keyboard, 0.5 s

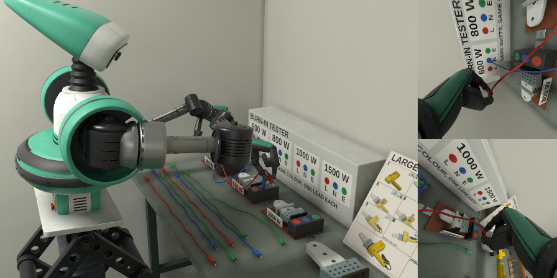R 176 595 1306, 23 87 -43, 97 -19 14, 2, tips 14 34 124, 16 58 126, 7 44 68, -10 42 60, -21 40 55. L 34 581 1747, -4 60 80, -100 -5 0, 1, tips 13 -35 125, 16 -59 126, 7 -44 68, -10 -41 61, -22 -40 54. Base. Camera 1559, -1 34 94, 100 2 0

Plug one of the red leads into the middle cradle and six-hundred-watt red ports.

R> x1 L> x1 B 45 -18 0.1
